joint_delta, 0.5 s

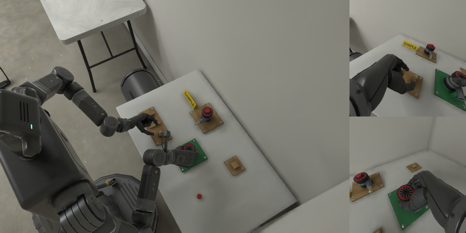R joints 10 18 -39 108 -24 -77 112, 470 -124 80, 52 34 -79, 56 -83 1, 33, tips 15 13 124, 15 77 125, 6 45 62, -10 42 56, -22 42 51. L joints 36 41 -89 113 -25 -63 154, 406 68 65, 43 -64 -64, -83 -56 0, 25, tips 15 -19 124, 15 -74 126, 6 -44 74, -10 -40 66, -22 -39 60. Torso joints 377. Base. Camera 150 -488 1303, 27 39 -88, 81 -59 -2

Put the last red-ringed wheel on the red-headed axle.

R493497498475489526514485t500513499i501486498m500499501r500500500l500500500 L500500500500500500500497t500499500i500501500m500500500r500499500l500500499 B500500500
